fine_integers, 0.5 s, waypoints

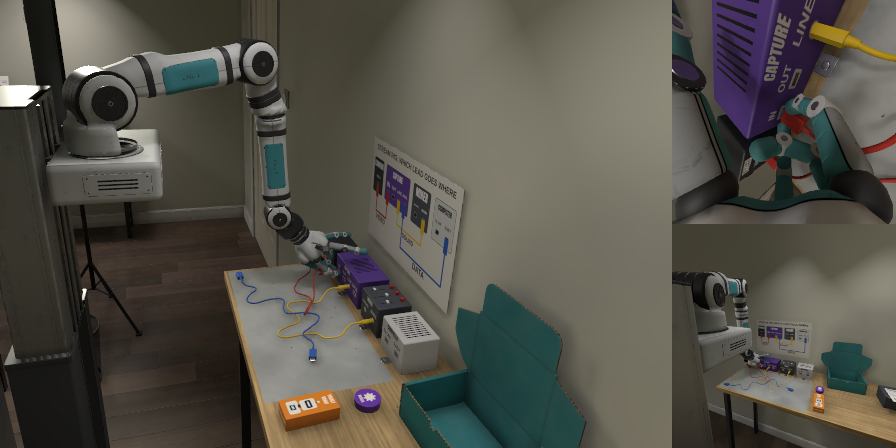R 625 155 46, 68 -1 -73, -59 58 -56, 90, tips 0 -124 124, 16 -6 147, -12 -17 93, -9 12 146, -112 -36 129. Base. Camera 178 -1149 745, 30 88 -37, 95 -30 5
62541,15510,4577,-11090,21743,-4473,9035,0,-12391,12361,1644,-643,14663,-1199,-1668,9335,-871,1229,14628,-11226,-3631,12915,0,0,0

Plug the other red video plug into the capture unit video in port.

63145,15606,4675,-11070,21665,-4481,7577,0,-12516,12329,42,-36,13791,-1195,-1667,9340,82,65,13827,-11210,-3632,12929,23,4,-2
